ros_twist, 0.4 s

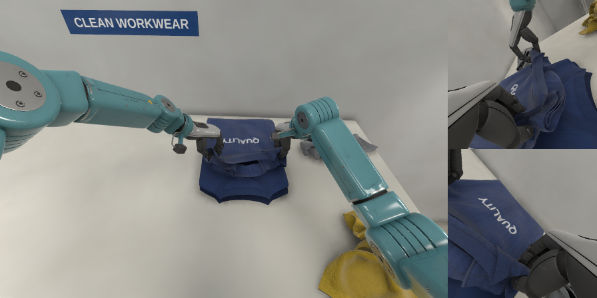R 652 -176 902, -3 0 -100, 100 9 -3, 5, tips 14 38 123, 21 57 124, 4 58 124. L 640 36 903, 4 -11 -99, -57 81 -11, 3, tips 15 -39 122, 21 -58 124, 4 -57 124. Base. Head 0 41. Camera 160 0 1351, 75 0 -66, 0 -100 0

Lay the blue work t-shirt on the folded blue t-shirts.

right_twist: {linear: {x: -0.027, y: -0.001, z: -0.036}, angular: {x: 0.00, y: 0.24, z: -0.02}}
right_gripper: {position: 0.000}
right_thumb: {thumb_x: 0.000, thumb_y: 0.000, thumb_z: 0.000}
right_index: {index_x: 0.000, index_y: 0.000, index_z: 0.000}
right_middle: {middle_x: 0.000, middle_y: 0.000, middle_z: 0.000}
left_twist: {linear: {x: -0.029, y: 0.000, z: -0.037}, angular: {x: -0.02, y: 0.24, z: -0.07}}
left_gripper: {position: 0.000}
left_thumb: {thumb_x: 0.000, thumb_y: 0.000, thumb_z: 0.000}
left_index: {index_x: 0.000, index_y: 0.000, index_z: 0.000}
left_middle: {middle_x: 0.000, middle_y: 0.000, middle_z: 0.000}
cmd_vel: {linear: {x: 0.000, y: 0.000}, angular: {z: 0.000}}
head: {pan: 0.00, tilt: 0.00}
